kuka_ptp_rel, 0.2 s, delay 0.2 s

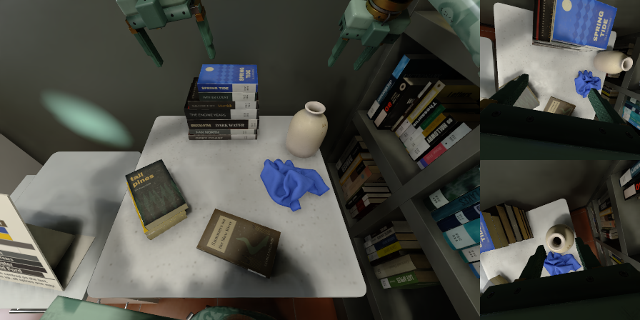R joints 102 19 -63 55 109 -116 68, 695 -171 1055, 29 11 -95, 8 -99 -9, 55. L joints 126 40 -97 87 139 -102 84, 577 190 1099, 20 -17 -96, 5 -98 19, 110. Torso joints 256. Base. Head 9 52. Camera 176 11 1283, 61 9 -78, 15 -99 0

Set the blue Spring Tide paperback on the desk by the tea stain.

R: PTP_REL {A1 0.46, A2 1.15, A3 -0.27, A4 2.48, A5 0.57, A6 -0.19, A7 1.41}
L: PTP_REL {A1 0.44, A2 0.77, A3 0.79, A4 1.62, A5 -0.38, A6 -0.27, A7 1.11}
SET_torso({t1 -14.5})
